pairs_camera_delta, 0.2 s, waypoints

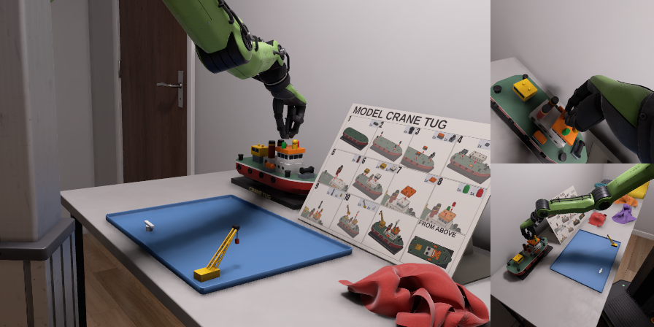R 107 -80 1410, -2 98 21, 69 -14 71, 7, tips 15 36 124, 24 58 125, 7 58 125, -10 43 56. Base. Camera 397, 2 -98 -22

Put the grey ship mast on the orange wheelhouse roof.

position x=+0 y=+13 z=+3 rotation rx=+0.4 ry=-0.6 rz=+0.0 grip=-7 thumb thumb_x=+1 thumb_y=+18 thumb_z=-7 index index_x=-2 index_y=-9 index_z=-3 middle middle_x=-1 middle_y=-10 middle_z=-4 ring ring_x=+0 ring_y=+0 ring_z=+0 | base forward=+0 left=+0 turn_left=+0.0
